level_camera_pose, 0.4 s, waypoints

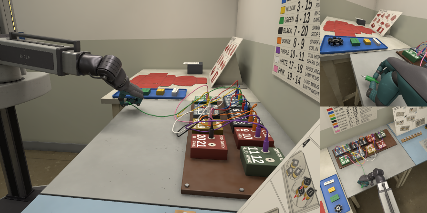R -133 296 953, -22 92 32, 83 1 56, 0, tips 19 36 103, 20 58 103, 7 32 73, -8 29 66, -17 31 58. Base. Camera 314, -1 30 95, 100 2 0
R467574488478592532583501556000t500500500i500500500m500500500r500500500l500500500 B500500500

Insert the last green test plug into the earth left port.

R470573490480595525584503555000t500501498i501496498m500501500r500500499
